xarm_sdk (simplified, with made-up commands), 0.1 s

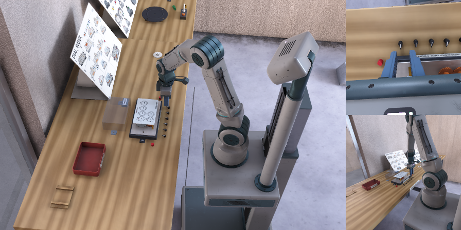R 341 -259 57, -1 0 -100, 5 100 0, 23. Base. Camera 309 1080 1489, 0 -66 -75, -100 -2 2
arm.set_servo_cartesian([340.6, -258.7, 56.6, 179.9, -0.5, 177.3])
arm.set_gripper_position(177)
base.move(0.0, 0.0, 0.0)

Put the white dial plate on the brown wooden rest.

arm.set_servo_cartesian([355.1, -251.8, 76.0, 179.9, -0.4, 189.4])
